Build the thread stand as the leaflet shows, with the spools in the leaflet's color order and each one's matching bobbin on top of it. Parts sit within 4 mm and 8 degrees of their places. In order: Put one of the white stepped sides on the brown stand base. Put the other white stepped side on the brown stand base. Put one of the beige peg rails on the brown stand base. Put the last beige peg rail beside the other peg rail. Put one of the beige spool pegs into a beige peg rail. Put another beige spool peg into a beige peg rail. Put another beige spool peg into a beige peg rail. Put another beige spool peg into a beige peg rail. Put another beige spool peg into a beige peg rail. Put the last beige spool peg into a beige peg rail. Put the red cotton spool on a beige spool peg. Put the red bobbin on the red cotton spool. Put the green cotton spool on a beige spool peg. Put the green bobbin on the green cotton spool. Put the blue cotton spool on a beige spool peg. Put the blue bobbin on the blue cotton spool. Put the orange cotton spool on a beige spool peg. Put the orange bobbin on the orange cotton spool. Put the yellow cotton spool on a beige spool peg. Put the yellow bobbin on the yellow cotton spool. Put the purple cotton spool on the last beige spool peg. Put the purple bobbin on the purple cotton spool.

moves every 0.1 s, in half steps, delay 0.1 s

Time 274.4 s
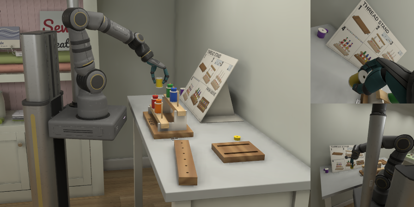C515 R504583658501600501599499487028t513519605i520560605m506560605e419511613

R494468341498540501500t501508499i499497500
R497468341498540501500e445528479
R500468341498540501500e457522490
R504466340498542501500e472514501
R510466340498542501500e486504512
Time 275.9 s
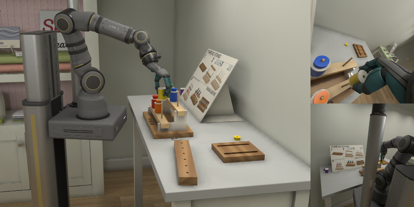C515 R507578577500600500565500424028t513520605i520560606m506560605e413513612

hold
hold
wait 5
R499500498502500499500
R499502498502500496500
R499504498
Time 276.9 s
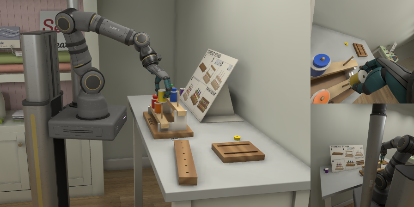C515 R507579577501600500564500424028t513520605i520560606m506560605e414513612

R500508500
R500508500
R502510499
R502510499
R502510499
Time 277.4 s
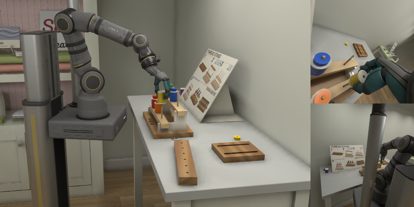C515 R507580577502600501564499424028t513520605i520560606m506560605e413513612

R502512499
R502516499
R500526500
R500534500
R500542500
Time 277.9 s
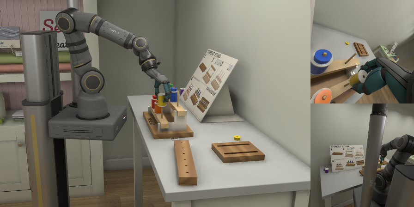C515 R507583576502600501564499424028t513520605i520560606m506560605e415512613

R502546499
R501546502
R503542500
R500534500
R502524499t501505499
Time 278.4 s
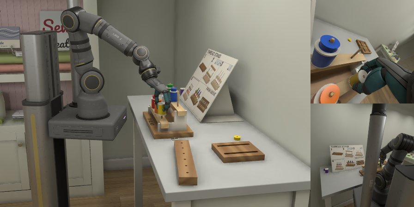C515 R507593577502600501564499423028t513520605i520560606m506560605e420511615

R500514500t500502500i500499500m500499500
Rt500499500i500501500m500501500
Rt500499500i500502500m500502500
Rt500498500i500502500m500502500
R502500499t500498500i500503500m500503500
Rt500493500i500505500m500505500
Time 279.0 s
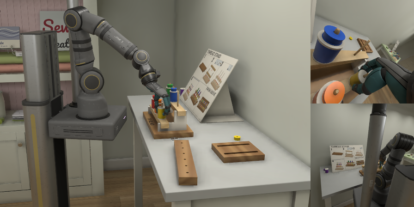C515 R507596577502600501564499423032t513518605i520562606m506562605e422510616

Rt500494500i500503500m500503500
Rt500496500
hold
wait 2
R502484499
R502466499
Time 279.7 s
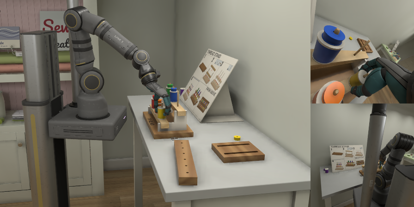C515 R507596577502600501564499423041t513512605i520566606m506566605e422510616

R502446499
R503436500t500501500i500499500m500499500e463512482
R509428498501498502500
R522424492
R557430477501496502500
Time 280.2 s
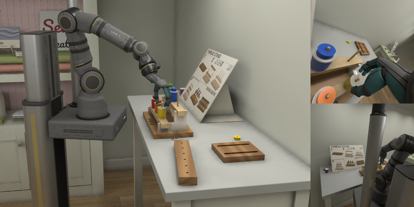C515 R507587577502600501564499424041t513512605i520566606m506565605e416512613

R595444463
R628470452500494500500
R643490445497492500500
R650502441496490498500
R653512439496490498500
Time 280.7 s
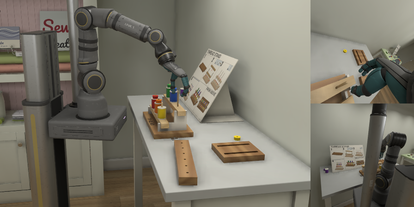C515 R525576570500600503567502426040t513513605i520565606m506565605e437510618

R655524440496490498500
R651536443499490498500
R647548452499488498500
R640560463499484498500
R619588479499482498500
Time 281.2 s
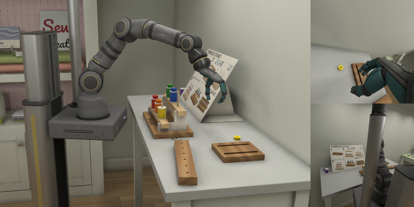C515 R554579559500600500572501431040t513513605i520565606m506565605e473524620

R591612492500482497500
R557622498500488497500
R531614499500492497500
R514588498
R505564496
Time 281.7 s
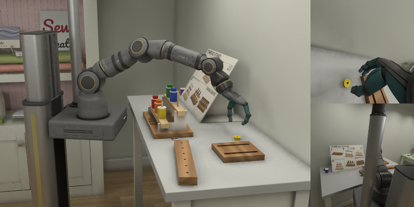C515 R576600557500600500580500440040t513513605i520565606m506565605e487542611

R502536499
hold
hold
hold
hold
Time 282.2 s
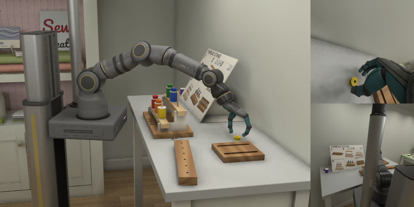C515 R577609556500600500580500440040t513513605i520565606m506565605e489545610

hold
hold
R497498500
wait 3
R500510500t500504500i500496500m500497500
R500522500t500504499i500498499m500499499
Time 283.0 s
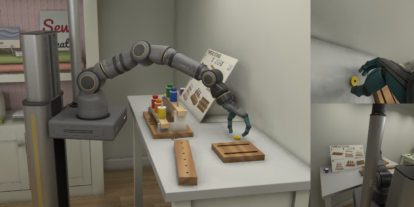C515 R576609556500600500580500440040t513513605i520565606m506565605e489545611

R500530500t500507498i500496499m500497499
R500526500t500501500i500499500m500499500
R500516500t500504499i500498500m500498500
Rt500499501m500499501
Rt500502500m500499500
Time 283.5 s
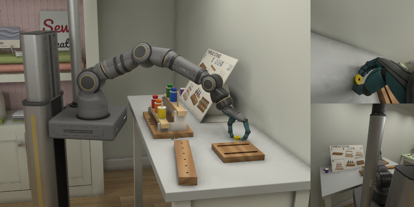C515 R576614556500600500580500440030t513519604i520561605m505562605e489546610

Rt500503500i500498500m500498500
Ri500496500m500496500
R499500498t500504500m500495500
Rt500503500i500496500m500495500
Rt500503500i500496500m500495500
R500500500t499501500i500496500m500495500
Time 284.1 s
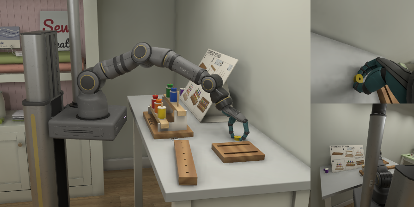C515 R576614556500600500580500440021t513522604i520556605m505556605e489546610

Rt499500500i499500500m500499500
Rt500504499i499499500m500499499
Rt501506499
Rt501507498i500498499m500498499
Rt500506499i500497499
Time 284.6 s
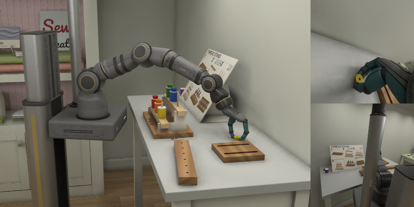C515 R576614556500600500580500440020t513523604i520556605m506555605e489546610

Rm500497499
hold
hold
R499480498
R497454500
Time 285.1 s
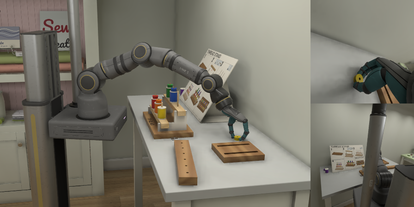C515 R576614556500600500580500440019t513524604i520555605m506555605e489546610

R490414501500498500500
R480384504500494500500
R454366508500484500500
R428368512500476500500
R395392520501466502500
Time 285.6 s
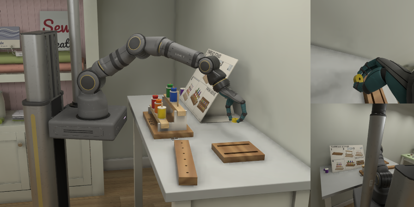C515 R573597557500600500582500443019t513523604i520555605m506555605e484538611

R372420529501462502500
R356446538501460502500
R348460545501462502500
R346468549501466502500
R348472550500468503500
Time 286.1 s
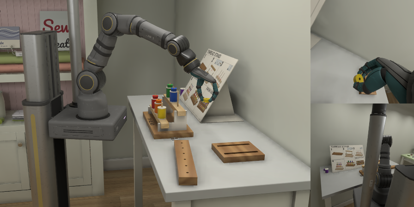C515 R544579564501600500595499468019t513523604i520555605m506555605e459516614

R349476552501472502500
R353482551501472502500
R368500546501476502500
R392520538503480503500e401504520
R429534525501488504500
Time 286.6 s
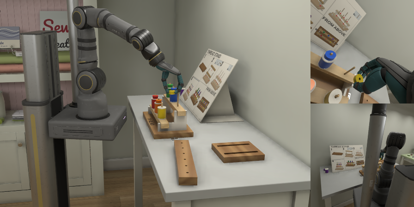C515 R514575574502600499599498487019t513523604i520555605m506555605e429510621

R464538513
R487528503
R497516500501498502500
Rt501505499
hold
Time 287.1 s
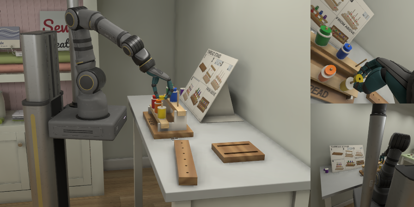C515 R507581577500600500600500491019t513523604i520555605m506555605e422510622

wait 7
R503500500
hold
hold
R502504499
R503510497
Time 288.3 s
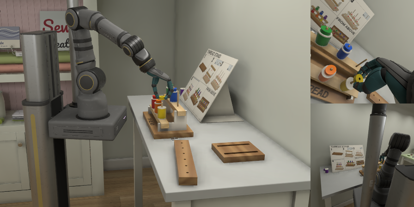C515 R507581577500600500600500492019t513523604i520555605m506555605e422510621

R502516499
R502516499
R502516499
R502514499
R502514499
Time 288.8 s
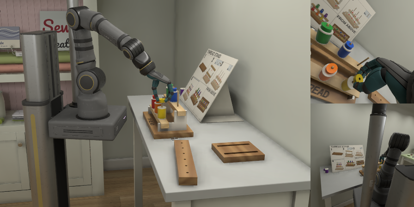C515 R507584577500600500600500492019t513523604i520555605m506555605e423510621

R500510500
hold
hold
hold
R503508500
R502514499
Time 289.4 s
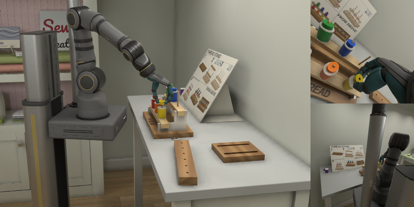C515 R507585577500600500600500492019t513523604i520555605m506555605e424510621

R502518499
R500518500t500504499i500498500m500498500
R500512500501502502500t500501500i500499500m500499500
Rt500499500i500501500m500501500
Rt500499500i500501500
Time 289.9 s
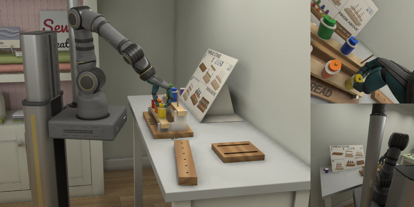C515 R507589577500600500600500492020t513523604i520556605m506555605e425510620

Rt500498500i500502500m500502500
Rt500497500i500503500m500503500
Rt500496500i500505500m500505500
hold
Rm500503500
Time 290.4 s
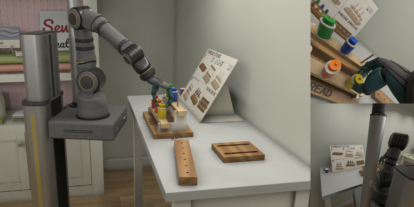C515 R507589577499600501600501491028t513519605i520560605m506559605e425510620

hold
Rt500499500
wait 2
R502484499
R503464500t500497500i500502500m500503500
R502434506500498500500t500492500i500508500m500508500
R502414517500496500500
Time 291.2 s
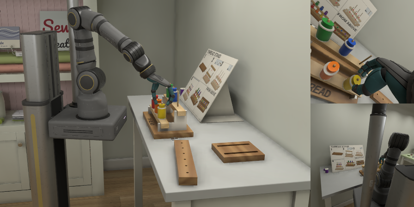C515 R507585577499600501600501491034t513516605i520563605m506563605e424510620

R504404550500492500500
R507410587500486500500
R508438625500480500500
R511470647500476500500
R512498657500476500500
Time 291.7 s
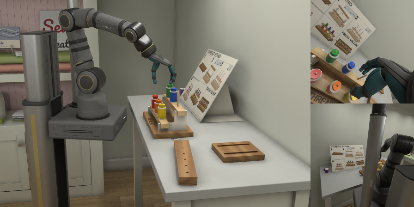C515 R508568592500600500600500500047t513510605i520569605m506569605e414512625

R513512658501476502500
R517518660501476502500
R520520660503474500500
R526520661502474499500
R527520659503474500500
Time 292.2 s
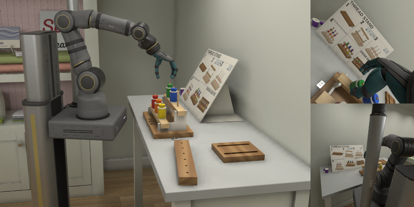C515 R511570626499600499598501517047t513510605i520569605m506569605e409514627

R531520658503476500500
R536520657503476500500
R539520657502476499500
R541520657502476499500
R544520658503476500500
